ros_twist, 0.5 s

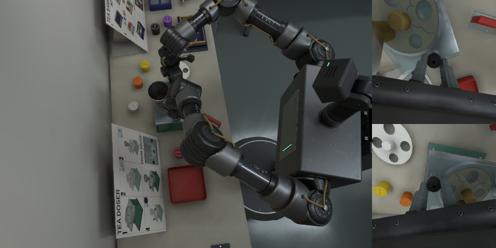R 595 -213 966, 2 7 -100, -64 76 4, 26. L 545 -54 967, 6 -4 -100, -94 34 -7, 26. Camera 411 365 2114, 7 -32 -95, -98 -18 -2

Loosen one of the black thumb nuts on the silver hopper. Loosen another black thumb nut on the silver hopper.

right_twist: {linear: {x: 0.001, y: 0.001, z: 0.000}, angular: {x: -0.05, y: -0.14, z: 1.88}}
right_gripper: {position: 0.014}
left_twist: {linear: {x: 0.000, y: 0.000, z: 0.000}, angular: {x: -0.11, y: 0.09, z: 1.88}}
left_gripper: {position: 0.014}
